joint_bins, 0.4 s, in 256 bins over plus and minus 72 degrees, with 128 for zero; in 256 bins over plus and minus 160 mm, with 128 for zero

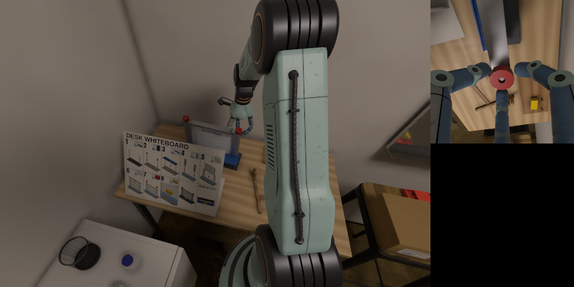R joints 37 30 101 4 46 59, 401 -305 231, 0 0 -100, -15 -99 0, 36, tips 0 -26 146, 23 13 146, -23 13 147. Torso joints 315. Base. Camera 28 158 805, 50 -44 -75, -66 -75 0

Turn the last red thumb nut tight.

128 128 128 128 128 44 65 128 128 128 128 128 128 128 128 128 128 128 128 128
